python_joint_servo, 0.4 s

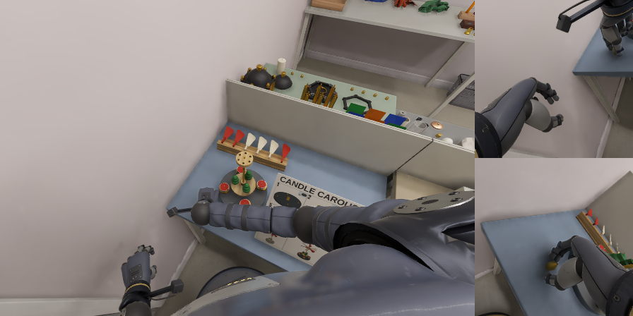R joints 20 8 -65 74 -16 -70 87, 455 -21 780, 0 0 -100, 95 -30 0, 32, tips 15 23 124, 23 70 126, 6 70 126, -10 40 66, -22 39 60. L joints -36 22 -21 114 -44 -36 64, 310 200 842, 26 2 -97, -96 -8 -26, 30, tips 15 -24 124, 23 -69 125, 7 -69 125, -10 -40 66, -21 -39 60. Torso joints 874. Base. Head -21 55. Camera 117 -26 1574, 53 -21 -82, -36 -93 0
right.servo_j([0.341, 0.139, -1.136, 1.290, -0.287, -1.226, 1.515])
right.gripper.move(0.032)
right.move_thumb(0.015, 0.023, 0.124)
right.move_index(0.023, 0.070, 0.126)
right.move_middle(0.006, 0.070, 0.126)
right.move_ring(-0.010, 0.040, 0.066)
right.move_little(-0.022, 0.039, 0.060)
left.servo_j([-0.630, 0.384, -0.374, 1.990, -0.766, -0.630, 1.125])
left.gripper.move(0.030)
left.move_thumb(0.015, -0.024, 0.124)
left.move_index(0.023, -0.069, 0.125)
left.move_middle(0.007, -0.069, 0.125)
left.move_ring(-0.010, -0.040, 0.066)
left.move_little(-0.021, -0.039, 0.060)
torso.move(0.874)
base.move(0.000, 0.000, 0.000)
head.move(-0.372, 0.966)

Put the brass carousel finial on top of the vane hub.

right.gripper.move(0.015)
right.move_thumb(0.015, 0.030, 0.124)
right.move_index(0.023, 0.059, 0.126)
right.move_middle(0.006, 0.060, 0.126)
right.move_ring(-0.011, 0.040, 0.066)
right.move_little(-0.021, 0.039, 0.060)
head.move(-0.369, 0.966)
